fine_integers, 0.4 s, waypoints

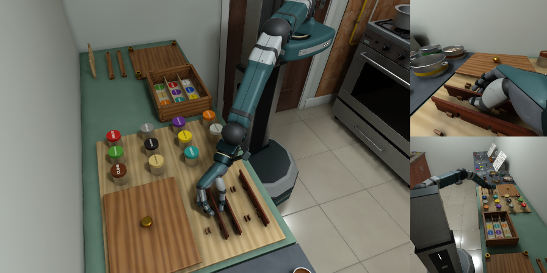R 470 -705 43, 67 -18 -72, -26 -97 0, 15, tips 15 32 125, 24 62 126, 6 62 125. Base. Camera 811 -977 767, -59 40 -70, 56 83 1
46959,-70539,4310,28057,-3643,11224,1487,1519,3200,12459,2421,6195,12551,618,6178,12519,0,0,0

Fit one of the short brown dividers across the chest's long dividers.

46925,-70547,4308,28050,-3671,11196,41,1524,4040,12467,2383,5342,12571,619,5459,12530,10,0,4
